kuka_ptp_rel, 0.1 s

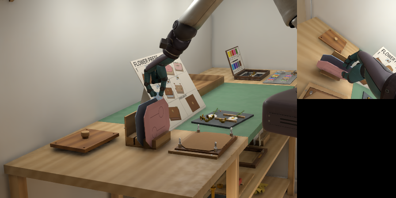R joints 0 38 0 93 33 19 -45, 631 46 183, -7 0 -100, 95 29 -7, 13, tips 15 33 124, 24 61 126, 6 61 126, -10 41 66, -22 39 59. Torso joints 790. Base. Camera -477 1111 505, 72 -66 -22, -68 -73 -4

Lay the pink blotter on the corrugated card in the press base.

PTP_REL {A1 -0.37, A2 0.04, A3 -0.29, A4 -0.10, A5 -0.24, A6 -0.07, A7 0.10}
GRIP(13.5)
